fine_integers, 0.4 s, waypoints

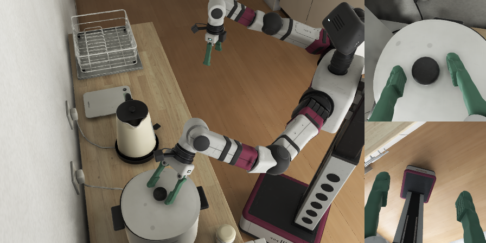R 526 38 254, 0 0 -100, 0 -100 0, 100. L 378 695 248, 19 64 -74, 96 -30 0, 64. Camera 77 1122 1126, 32 -59 -74, -87 -49 1
52612,3764,25446,31403,-2,-9,10000,37847,69518,24752,-20860,-15357,-7962,6363

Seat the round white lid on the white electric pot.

52591,3694,25470,31414,-1,0,10000,36792,65973,31226,-20839,-15364,-7988,6863
